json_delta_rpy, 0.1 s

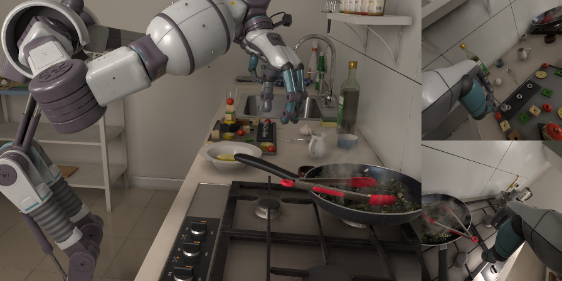R 627 -656 269, -3 -2 -100, 25 -97 1, 76, tips 21 10 153, 30 106 155, 5 106 155. L 806 87 183, 4 -10 -99, -82 56 -9, 0, tips 24 -47 133, 28 -66 135, 9 -55 79. Base. Camera 355 -1470 480, 14 94 -32, 99 -15 0

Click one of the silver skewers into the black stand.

{"left": {"position": {"x": 3.7, "y": -3.5, "z": 0.1}, "rotation": {"roll": -0.1, "pitch": -0.1, "yaw": 1.3}}}
